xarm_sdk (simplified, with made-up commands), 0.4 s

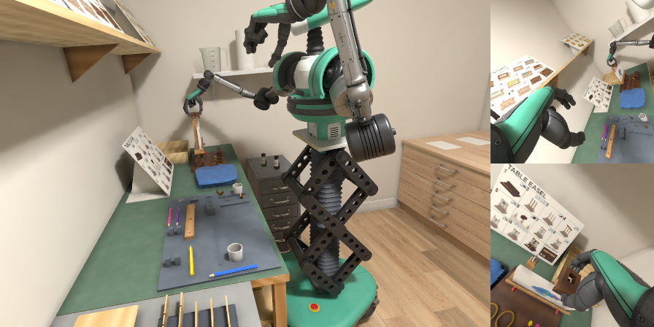R 482 -581 1061, 0 0 -100, 100 -4 1, 46, tips 14 16 124, 24 77 125, 6 77 125, -10 42 56, -22 41 51. L 300 303 1326, 30 -40 -87, -51 71 -50, 57, tips 15 -11 124, 23 -83 126, 6 -82 126, -10 -40 66, -21 -39 59. Base. Camera 488 1039 1315, -16 -93 -34, -98 19 -8
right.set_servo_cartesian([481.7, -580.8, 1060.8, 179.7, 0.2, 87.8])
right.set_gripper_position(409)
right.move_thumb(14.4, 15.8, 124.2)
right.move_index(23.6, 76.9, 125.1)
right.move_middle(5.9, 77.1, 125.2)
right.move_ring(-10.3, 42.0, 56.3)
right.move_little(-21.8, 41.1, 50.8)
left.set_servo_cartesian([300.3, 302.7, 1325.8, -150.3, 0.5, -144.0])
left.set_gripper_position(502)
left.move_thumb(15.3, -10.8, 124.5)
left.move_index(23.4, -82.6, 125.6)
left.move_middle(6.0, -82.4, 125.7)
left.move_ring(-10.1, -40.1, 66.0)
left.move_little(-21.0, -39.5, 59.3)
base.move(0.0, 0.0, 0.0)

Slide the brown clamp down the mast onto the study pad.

right.set_servo_cartesian([481.8, -580.6, 1049.0, 179.7, 0.2, 87.7])
right.set_gripper_position(282)
right.move_thumb(15.6, 30.4, 122.1)
right.move_index(23.5, 70.2, 124.2)
right.move_middle(5.6, 69.7, 123.7)
right.move_ring(-10.5, 42.1, 56.2)
right.move_little(-21.1, 40.3, 51.3)
left.move_thumb(15.3, -11.4, 124.5)
left.move_ring(-10.1, -40.1, 65.6)
left.move_little(-21.1, -39.5, 59.0)
base.move(0.0, -0.1, 0.0)
